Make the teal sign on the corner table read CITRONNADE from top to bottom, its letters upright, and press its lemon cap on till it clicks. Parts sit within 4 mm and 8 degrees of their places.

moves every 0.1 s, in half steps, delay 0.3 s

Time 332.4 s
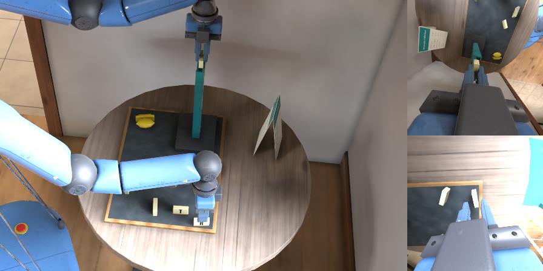C551 R516878483500600500506500400028e438814469 L512806564499600492400500506011e435769565

R500502500 L500500500
R500522500 L500508500
R498542499 L500516500
R498540499 L498524499
R500528500498500499472 L498526499500500500517
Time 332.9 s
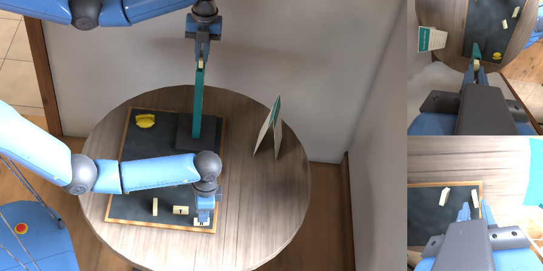C551 R516880483500600500506500400028e438813469 L512807564499600492400500506011e435770565

R500514500 L500516500
hold
L500500500
hold
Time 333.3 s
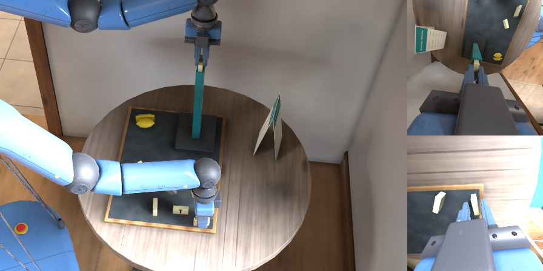C551 R516887483500600500506500400021e439813469 L512812564499600492400500506011e434772565

hold
hold
hold
R500496500 L499496502499500497500
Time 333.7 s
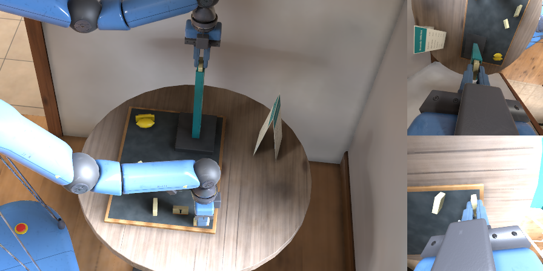C551 R516887483500600500506500400011e439813469 L512812564499600492400500506028e434772565

R500482500 L497484503501500483500
R500468500 L494474504500500470500
R500454504 L478480510502498466500
R504436515500504500500 L454502521502494470500
